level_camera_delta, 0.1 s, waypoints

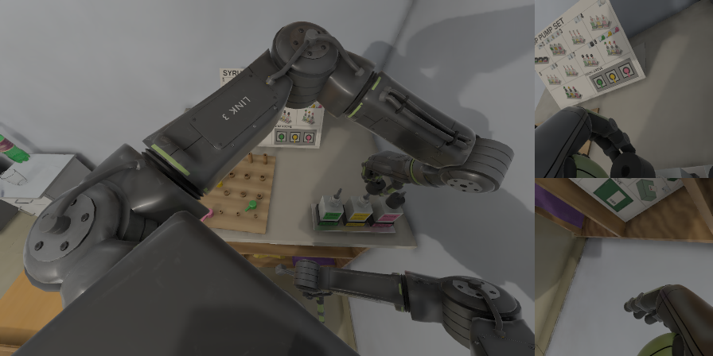R 193 732 53, 23 75 -62, 59 40 70, 96, tips 15 -12 123, 21 106 124, 4 106 125, -13 107 122, -28 104 102. L 279 416 290, 0 100 0, 37 0 -93, 31, tips 15 -22 124, 24 -69 125, 7 -68 125, -10 -43 56, -22 -42 51. Base. Head 37 53. Camera 1418, 0 80 60, 100 0 0

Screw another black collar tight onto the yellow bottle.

R500500500500500500500t500500500i500500500r500500500 L500521500498500501486t503486497i499506499m499505498r500501500l500500500 B500500500 E498500
